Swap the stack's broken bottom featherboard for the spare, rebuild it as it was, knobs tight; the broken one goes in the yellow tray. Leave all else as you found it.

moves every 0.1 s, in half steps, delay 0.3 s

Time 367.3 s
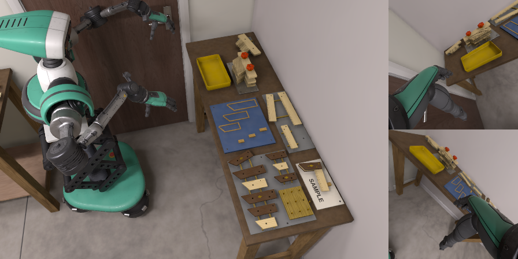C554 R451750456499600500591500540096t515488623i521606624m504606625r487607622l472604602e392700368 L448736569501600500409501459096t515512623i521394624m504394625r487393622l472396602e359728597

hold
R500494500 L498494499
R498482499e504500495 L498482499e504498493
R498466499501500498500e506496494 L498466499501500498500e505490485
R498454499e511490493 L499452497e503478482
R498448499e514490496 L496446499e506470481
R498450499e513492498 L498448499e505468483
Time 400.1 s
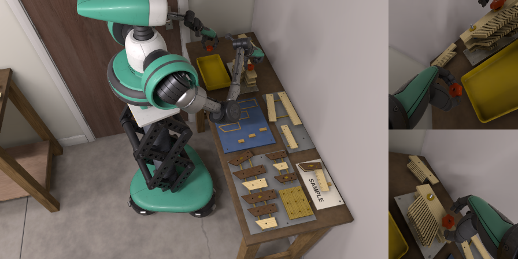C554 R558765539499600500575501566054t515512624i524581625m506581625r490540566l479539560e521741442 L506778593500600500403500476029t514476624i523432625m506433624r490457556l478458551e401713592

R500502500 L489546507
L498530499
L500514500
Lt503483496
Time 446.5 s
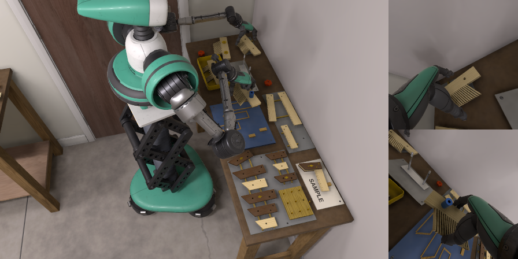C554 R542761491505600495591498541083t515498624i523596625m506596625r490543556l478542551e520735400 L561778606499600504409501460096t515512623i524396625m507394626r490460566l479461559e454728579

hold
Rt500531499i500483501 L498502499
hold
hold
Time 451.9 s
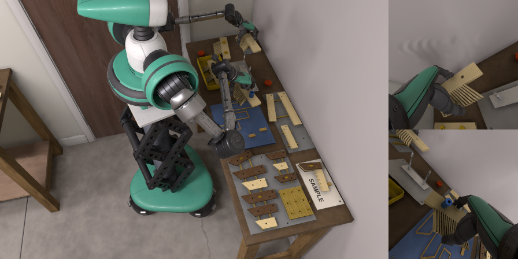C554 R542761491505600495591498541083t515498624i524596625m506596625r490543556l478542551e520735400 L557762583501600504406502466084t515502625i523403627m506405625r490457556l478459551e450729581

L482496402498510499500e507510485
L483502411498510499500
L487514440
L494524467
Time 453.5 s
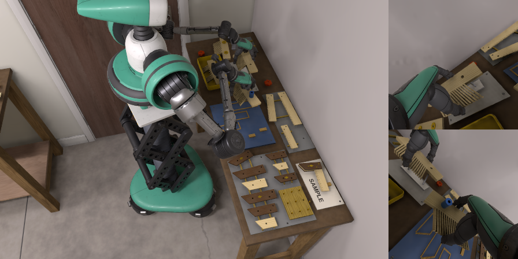C554 R542761492505600495591498541083t516498624i524596625m506596625r490543556l478542551e520735400 L551763548502600501403502477084t515502625i523403627m506405625r490457556l478459551e450735575

L498506499
L498508499
hold
hold
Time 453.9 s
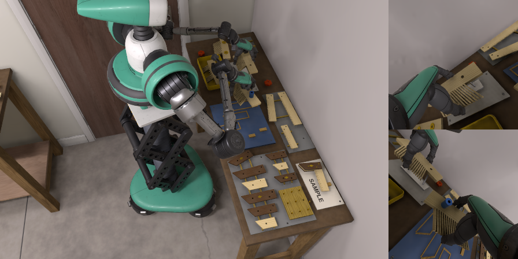C554 R542761491505600495591498541083t516498624i524596625m506596625r490543556l478542551e520735400 L551765548502600501403502477084t515502625i523403627m506405625r490457556l478459551e450736575

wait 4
L500496500
hold
hold
hold
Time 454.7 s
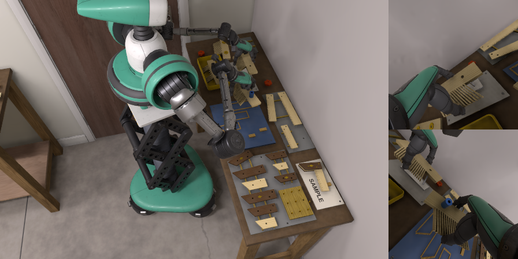C554 R542761492505600495591498541083t516498624i524596625m506596625r490543556l478542551e520735400 L551766548502600501403502477084t515502625i523403627m506405625r490457556l478459551e449736574

L500506500
L500514500
L499518502
Rt499531499 L499516502
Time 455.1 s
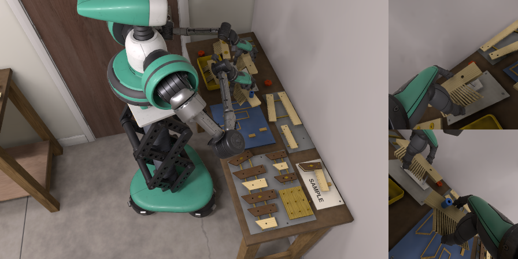C554 R542761492505600495591498541083t516498624i524596625m506596625r490543556l478542551e520735400 L551765548502600501403502477084t515502625i523403627m506405625r490457556l478459551e450736574

L498510499
L498506499
hold
hold
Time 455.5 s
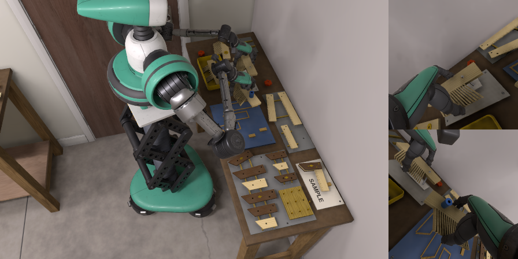C554 R542761491505600495591498541083t515498624i524596625m506596625r490543556l478542551e520735400 L551769548502600501403502477084t515502625i523403627m506405625r490457556l478459551e449737574

L501502496
Rt502531499 L500500494
L499498502
L496496511i499510502m501516499
L496498507
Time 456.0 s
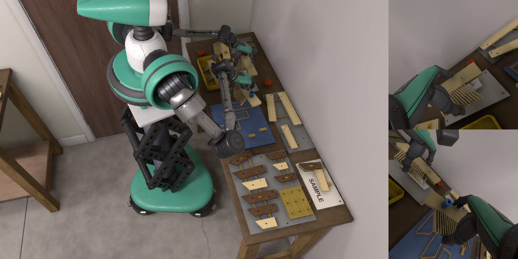C554 R542761491505600495591498541083t514498624i524596625m506596625r490543556l478542551e520735400 L551769547502600502403503477084t515502625i523403627m506405625r490457556l478459551e449737574

L496498499
L501498498
L507498498
Rt503531499 L504498499
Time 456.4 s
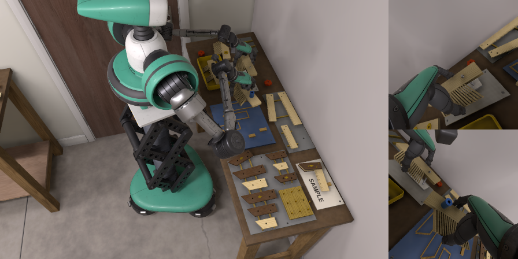C554 R542761491505600496591498541083t514498624i524596625m506596625r490543556l478542551e520735399 L551769548502600501403502478084t516502625i524403627m508405625r490457556l478459551e448737574

L498498499
L497502501
L499504502
L500502500
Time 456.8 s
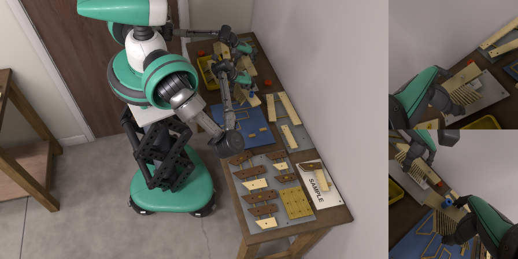C554 R542761492505600495591498541083t514498624i524596625m506596625r490543556l478542551e520735400 L551769548502600501403502477084t515503625i523403627m507405625r490457556l478459551e449737574

hold
hold
L500518500
L500538500
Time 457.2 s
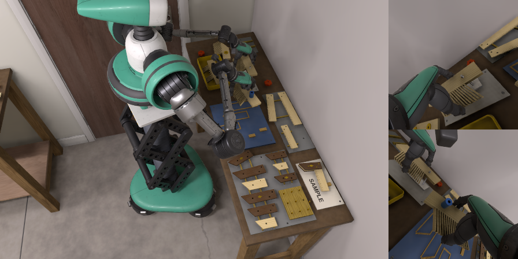C554 R542761491505600495591498541083t515498624i524596625m506596625r490543556l478542551e520735400 L551769548502600501403502477084t515502625i523403627m507405625r490457556l478459551e449737574

L498556499
L500564500
L500560500
L498544499
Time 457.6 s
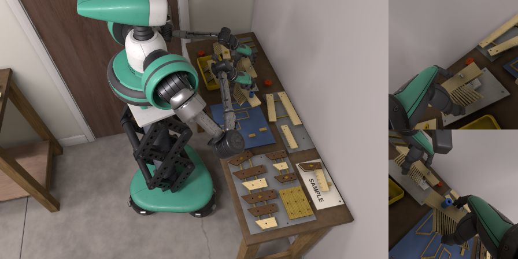C554 R542761491505600495591498541083t515498624i524596625m506596625r490543556l478542551e520735400 L551773548502600501403502477084t515502625i523403627m507405625r490457556l478459551e448738573

L498526499
L500512500
hold
L499502502
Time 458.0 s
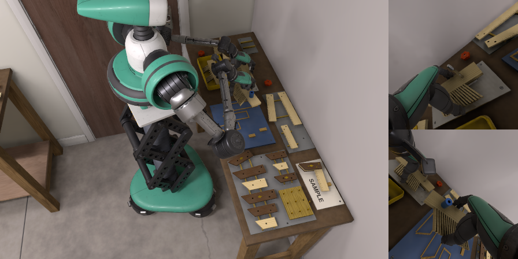C554 R542761491505600495591498541083t515498624i524596625m506596625r490543556l478542551e520735400 L551785548502600501403502477084t515502625i523403627m507405625r490457556l478459551e446741571

hold
hold
Lt501477501i499507502m499512500
Lt500492501i500502501m500504500
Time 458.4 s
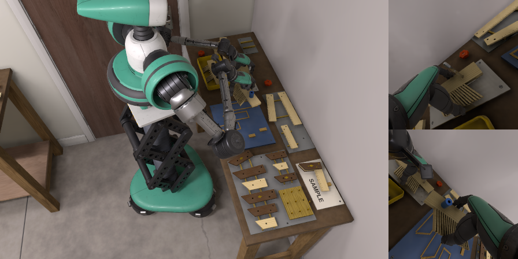C554 R542761491505600496591498541083t515498624i524596625m506596625r490543556l478542551e520735400 L551787548502600502403503477084t515502625i523403627m507405625r490457556l478459551e446742570

Lt500501500i500499500m500499500
Lt500502500i500499500
L502498501t500501500m500498500
Lt500501500m500498500
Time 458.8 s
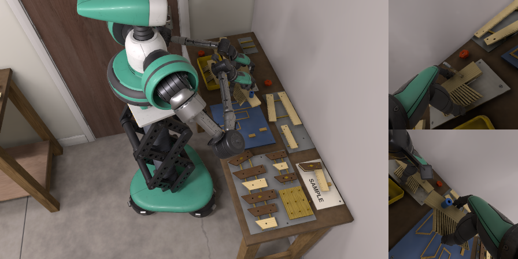C554 R542761491505600496591498541083t515498624i524596625m506596625r490543556l478542551e520735400 L551787548502600502403503478085t515503624i523402627m507404626r490457556l478459551e446742570

Lt500505499i500498499m500494500r500501501l500501501
L499496502t500506499i500496499m500493500r500501502l501503503
L499480502t500504499i501494498r500502506l501502507e503490511
L499460502m499497500r500501504
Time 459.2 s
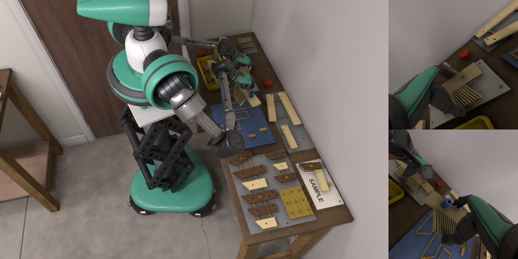C554 R542761491505600495591498541083t515498624i524596625m506596625r490543556l478542551e520735400 L551787547502600502403503477090t515506624i523401627m507402626r490457556l478459551e446742570

L498440499r500501507l500500504
L490434499l500500502
L458450500497500501500i500497499r500501503l500500502
L422476501r500500502
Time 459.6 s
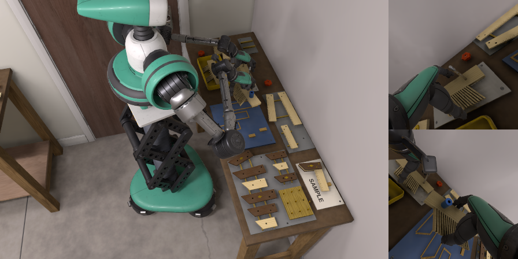C554 R542761492505600495591498541083t515498624i524596625m506596625r490543556l478542551e520735400 L551781548502600502403503477096t515510623i524398626m507395626r490459561l479461557e446740572

L401500503
L395512501499502504500
L401520501
L414526501499500504500e425480525
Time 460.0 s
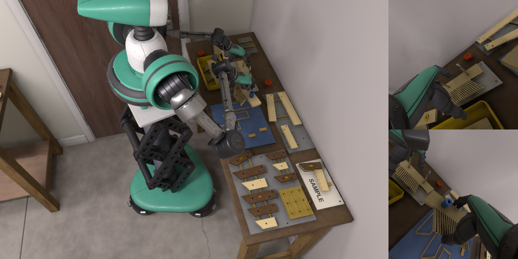C554 R542761491505600496591498541083t515498624i524596625m506596625r490543556l478542551e520735400 L540773548502600501403502477096t515511623i524398625m506395626r490460566l478461559e441738576

L440530498
L467528498
L485520500
L496512501
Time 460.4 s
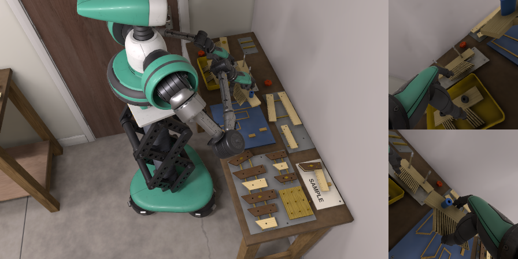C554 R542761491505600495591498541083t515498624i524596625m506596625r490543556l478542551e520735400 L521777548501600500403501478096t515511623i524397625m506395626r490459566l478461559e423736582

hold
hold
L500500500
hold
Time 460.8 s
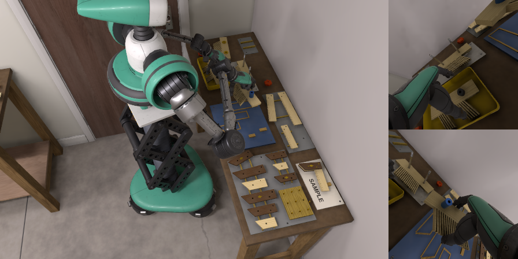C554 R542761491505600495591498541083t515498624i524596625m506596625r490543556l478542551e520735400 L518781548500600500403500478096t515511623i524397625m506395626r490459566l478461559e418735583

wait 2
Lt500490501i500504500m500505500
L500502500t500484501i500510500m500510500
Lt500485501m500511500
L500502500t500487500m500511499
L500502500t500487500i500506499m500511500
L498504499t500486500i500511500m500512500
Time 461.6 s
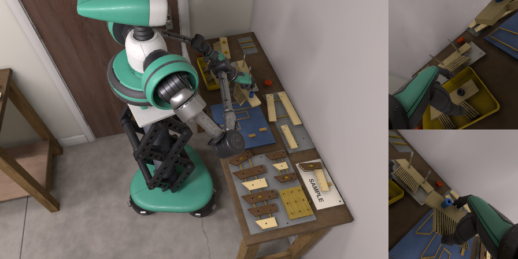C554 R542761492505600495591498541083t515498624i524596625m506596625r490543556l478542551e520735400 L518782548500600500403500478081t515499624i523405627m506402626r490459566l478461559e418735583

L499514497t500487500i500512500m500512500
L501524498i500511500m500512500
L500526500500502500500t500499500i500512500m500512500
L497524501t500499500i500505500m500505500
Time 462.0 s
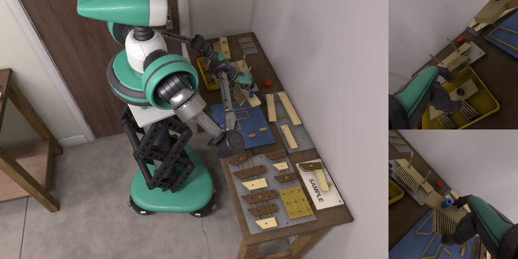C554 R542761492505600495591498541083t515498624i524596625m506596625r490543556l478542551e520735400 L518782548500600500403500478053t515484624i523415626m506416625r490459566l478461559e418736582

L498516499t500499500i500505500m500504500
L500510500t500497499m500502499
Lt501488497i500507498m500506498r500500498l501500498
Lt500498500i500502500m500501500r500501500l501500500
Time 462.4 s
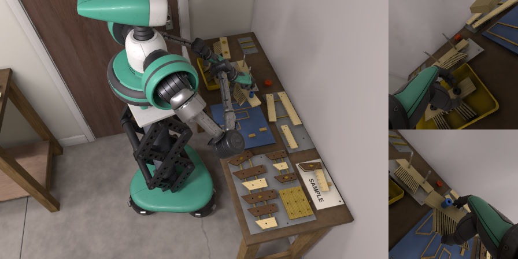C554 R542761492505600495591498541083t515498624i524596625m506596625r490543556l478542551e520735400 L518788548500600500402500479037t515479624i523426626m506427625r490459566l478461559e418737581

Lt501492499i500505499m500504499r500500498l501500499
Lt499506502i500498501m500498501r500500501l500500501
hold
Rt501531499i499482501
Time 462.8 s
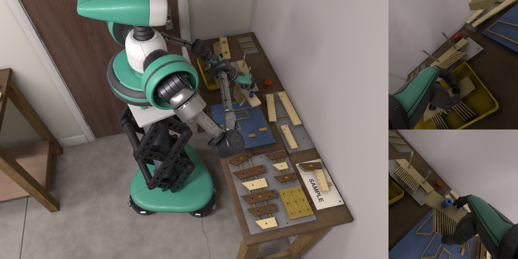C554 R542761491505600495591498541083t515498624i524596625m506596625r490543556l478542551e520735400 L518789548500600500402500479027t515472623i523431625m506431625r490460565l479461559e418737581

Lt500497500i500502500m500502500
Lt500494500i500505500m500504500
Lt500493500m500504500
Lt500495500i500505500m500504500
Lt500495500i500505500m500504500
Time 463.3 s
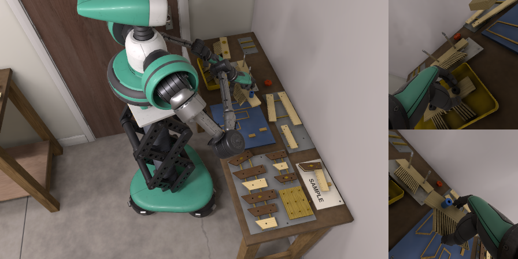C554 R542761491505600495591498541083t515498624i524596625m506596625r490543556l478542551e520735400 L518789548500600500402500479031t515476625i523430625m506430625r490460566l479461559e418737581

Lt500495500i500505500m500504500
Lt500497500i500503500m500504500
Lt500500499i500500499m500504500
Lt501495499i500503499m500501500
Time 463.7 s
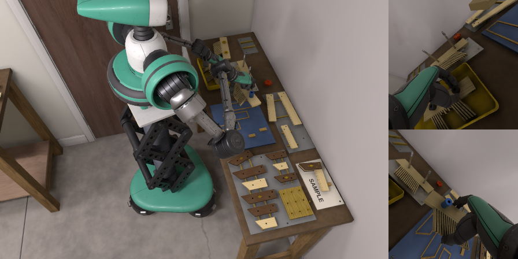C554 R542761491505600495591498541083t515498624i524596625m506596625r490543556l478542551e520735400 L518789548500600500402500479018t515469625i524436626m506435625r490460566l479461559e418737581

Lt501489497i499506499m500502499r500500498l500500499
Lt502484496i499508499m500503498r500500497l501500497
Lt501488496i499506498
Li499507498m500504498r500500497l501499497
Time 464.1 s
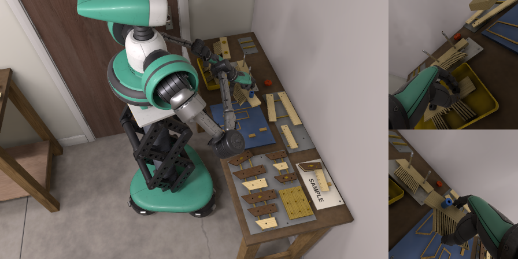C554 R542761491505600495591498541083t515498624i524596625m506596625r490543556l478542551e520735400 L518788548500600500402500479016t515469625i524437625m506438625r490460566l479461559e418737581

Lm500505498r500500497l501499497
Lt501488497i499508498
Lr500500497l500500498
Ll500500498
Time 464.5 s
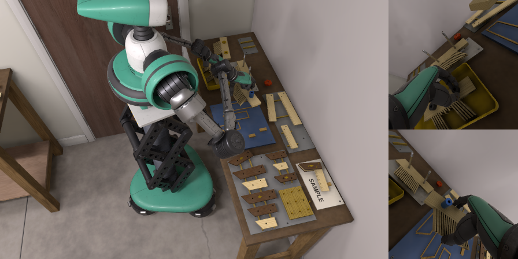C554 R542761491505600495591498541083t515498624i524596625m506596625r490543556l478542551e520735400 L518788548500600500402500479014t515466624i524437626m506438625r490460563l479461556e418737581

L498498499r500499497l500500498
L498482499t502488496l500499498
L500462500
L502442501r500499498
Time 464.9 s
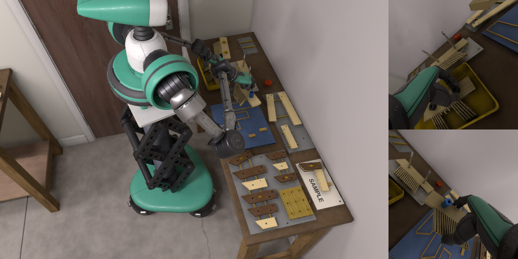C554 R542761491505600495591498541083t515498624i524596625m506596625r490543556l478542551e520735400 L518788548500600500402500479014t514467625i524438626m506438625r490460559l479460553e418737581

L507432498
L533432494
L563440486r499499499l500499499
L583448482
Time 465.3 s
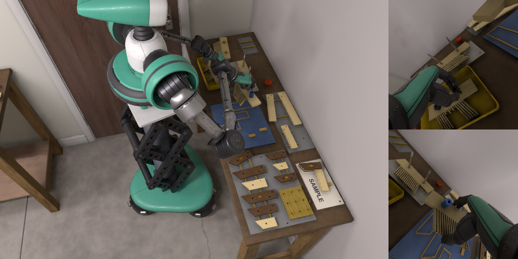C554 R542761492505600495591498541083t515498624i524596625m506596625r490543556l478542551e520735400 L518781548500600500402500479014t515467624i525438626m506438625r490459557l478459552e418735582

L592456480
L596458479
L594460481e597488469
L589466482t503486496i498509497m500506498r500499500e589482471
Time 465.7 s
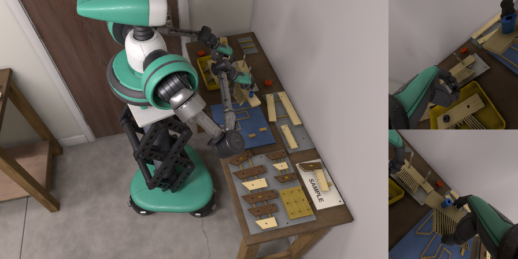C554 R542761492505600495591498541083t515498624i524596625m506596625r490543556l478542551e520735400 L529769546500600500402500478014t515467624i525438626m506438625r490458556l478458551e432737580

L583476484501498498500t503485496
L560496487
L536512492t502485495
L513518498
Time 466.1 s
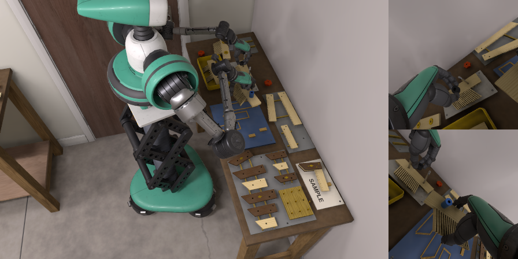C554 R542761492505600495591498541083t515498624i524596625m506596625r490543556l478542551e520735400 L549760542499600500402499479014t515467624i524438626m506438625r489457556l478458551e452735574

L502512501
hold
Lt502487496m499504498
Lt501489497i498508497
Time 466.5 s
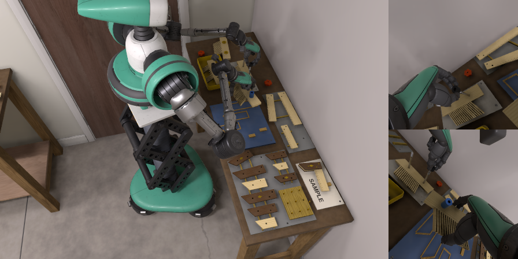C554 R542761491505600495591498541083t515498624i524596625m506596625r490543556l478542551e520735400 L559762539499600500402499478013t515466625i524438626m507438625r490457556l478458551e460734569

hold
Lm500503499
L497502501i499507498
hold
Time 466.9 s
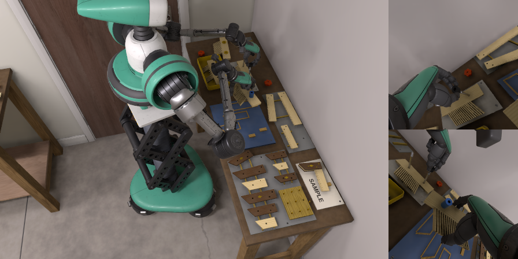C554 R542761492505600495591498541083t515498624i524596625m506596625r490543556l478542551e520735400 L558762540500600500403500478014t515467625i524438626m506438625r490457556l478458551e459735569

L497504501500502500500
L500504500
L500506500
L498506499
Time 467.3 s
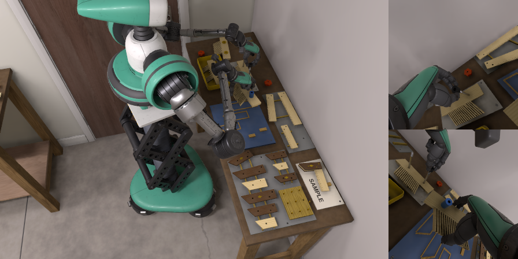C554 R542761491505600495591498541083t515498624i524596625m506596625r490543556l478542551e520735400 L558763540500600500403500478014t515467625i524438626m506438625r490457556l478458551e459735569

L498506499
L500506500
L500504500
hold
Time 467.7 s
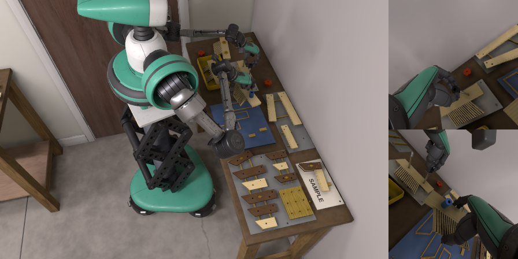C554 R542761491505600495591498541083t515498624i524596625m506596625r490543556l478542551e520735400 L558764540500600500402500479014t515467625i524438626m506438625r490457556l478458551e458735569

hold
L500506500
L500514500
L500518500
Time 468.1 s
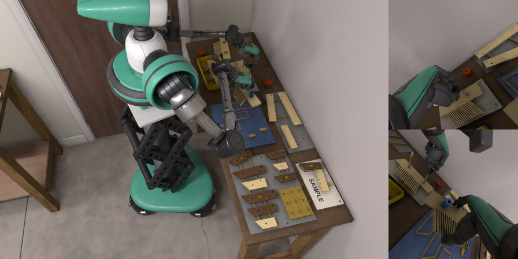C554 R542761491505600495591498541083t515498624i524596625m506596625r490543556l478542551e520735400 L558765540500600500402500479014t515467625i524438626m506438625r490457556l478458551e458735569

L500516500
L500512500
L500506500
L500502500
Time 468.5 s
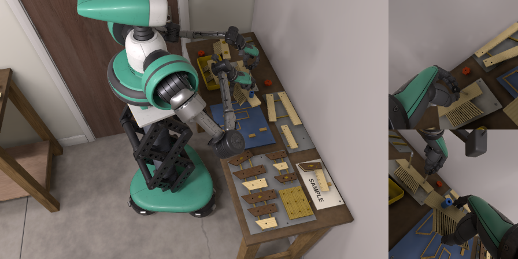C554 R542761491505600495591498541083t515498624i524596625m506596625r490543556l478542551e520735400 L558767540500600500402500479014t515467625i524438626m506438625r490457556l478458551e458736569

hold
hold
L500514500
L500532500
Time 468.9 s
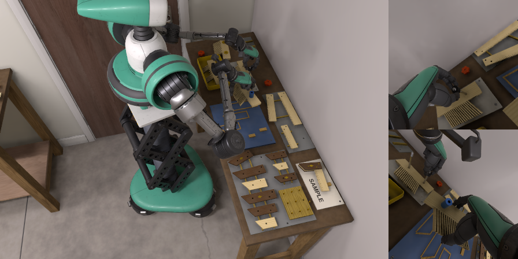C554 R542761491505600495591498541083t515498624i524596625m506596625r490543556l478542551e520735400 L558769540500600500402500479014t515467625i524438626m506438625r490457556l478458551e457737569

L499548502
L499554502
L498550499
L500540500
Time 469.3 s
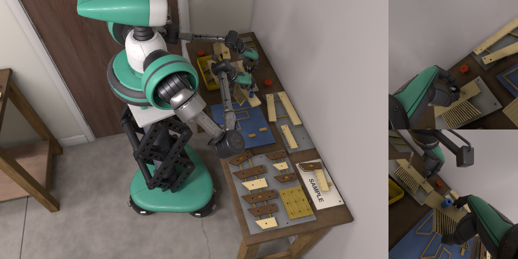C554 R542761491505600495591498541083t515498624i524596625m506596625r490543556l478542551e520735400 L558774540500600500402500479014t515467625i524438626m506438625r490457556l478458551e457738568

L500522500
L500512500
hold
hold
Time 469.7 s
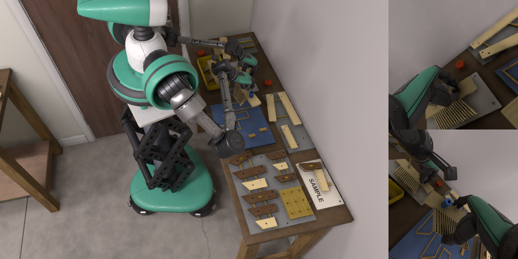C554 R542761491505600495591498541083t515498624i524596625m506596625r490543556l478542551e520735400 L558783540500600500402500479014t515467625i524438626m506438625r490457556l478458551e455740566

hold
Lt500495498i499504499m500502499
L500498500t500499500i500501500m500501500
Lt500501500i500499500m500499500
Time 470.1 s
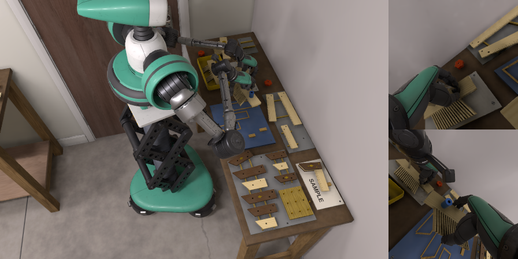C554 R542761491505600495591498541083t515498624i524596625m506596625r490543556l478542551e520735400 L558784540500600500402500479014t515467625i524438626m506438625r490457556l478458551e455741566

Lt500501500i500498500m500498500
Lt500502500i500497500m500497500
Lt500502500i500497500m500497500
Lt500509500i500493500m500492500r500502504l500501503
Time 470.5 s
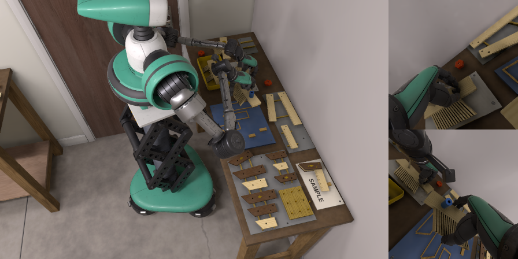C554 R542761491505600495591498541083t515498624i524596625m506596625r490543556l478542551e520735400 L558784540500600500402500479017t515469625i524437626m506437625r490457556l478458551e455741566

L498496499t500508499m500494500r500501503
L498478499t500506499r500502507l501502506
L500458500r500500504l501501504
L500438500i500500499r500500504l500500503e510480514
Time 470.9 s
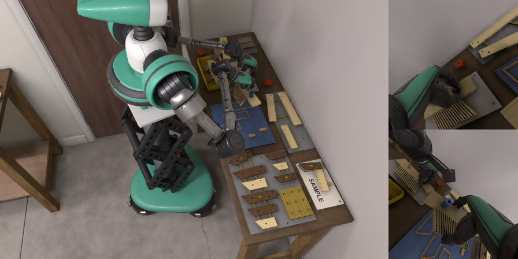C554 R542761492505600495591498541083t515498624i524596625m506596625r490543556l478542551e520735400 L558784540500600500402500479027t515474625i524431626m506432625r490458558l478459552e455741566

L499428502r500500502l500500502e514476517
L499422502r500500502
L499422502
L495424503r500500502l501500501
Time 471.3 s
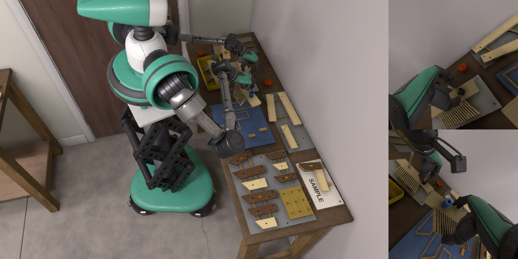C554 R542761492505600495591498541083t515498624i524596625m506596625r490543556l478542551e520735400 L558774540500600500402500479033t515477624i524429625m506429625r490459563l478460557e456739568

L482434509
L455472530r500501501
L428510549l500501501
L415536558
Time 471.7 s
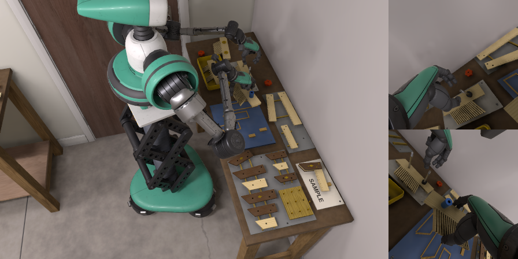C554 R542761491505600495591498541083t515498624i524596625m506596625r490543556l478542551e520735400 L557758540500600500402500479033t515477624i524429625m506429625r490459565l478460558e459734570

L413542557
Rt500530499 L415544558
L418544556e396480539
L416544556e396468537
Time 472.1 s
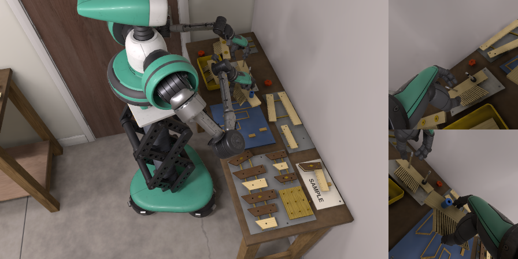C554 R542761492505600495591498541083t515498624i524596625m506596625r490543556l478542551e520735399 L543760550500600500402500479033t515477624i524429625m506429625r490460566l478461559e446735578

L418544556e398460531
L423546552
L434546544
L453542530
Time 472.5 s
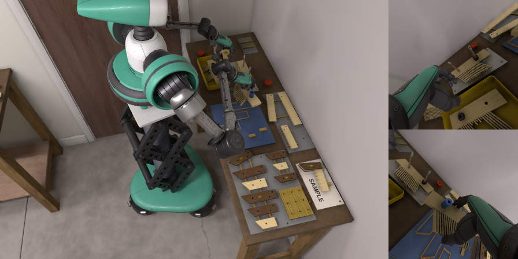C554 R542761491505600496591498541083t514498624i524596625m506596625r490543556l478542551e520735399 L525770562500600500402500479033t515477624i524429625m506429625r490460566l478461560e424731586

L474536515
L492522506
L499510502
L500504500
